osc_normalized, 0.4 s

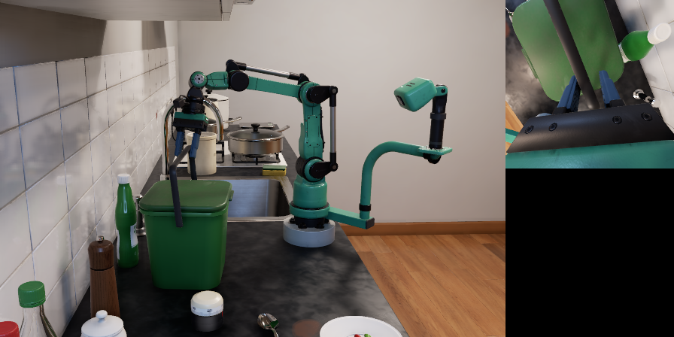R 326 -136 277, 37 15 -92, 46 -88 5, 27. Camera 1135 806 540, -72 -65 -24, -67 74 0

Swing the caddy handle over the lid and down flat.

[0.119, -0.251, -0.095, 0.458, 0.069, -0.073, 0.29]
